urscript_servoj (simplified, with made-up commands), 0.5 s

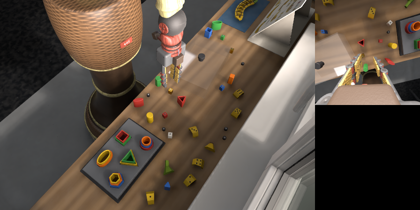R joints -2 17 47 104 -3 11 8, 444 15 898, 0 -1 -100, -5 -100 1, 39. Torso joints 372. Base. Camera 859 -409 1684, -39 34 -85, 68 74 -2
servoj([-0.0413, 0.3041, 0.8288, 1.8103, -0.0517, 0.1940, 0.1470])
rq_move(179)
set_torso([0.372])
set_base([0.000, 0.000, 0.0000])

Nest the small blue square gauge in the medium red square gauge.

servoj([-0.3451, 0.2875, 0.8356, 1.8503, -0.0025, 0.1654, 0.3146])
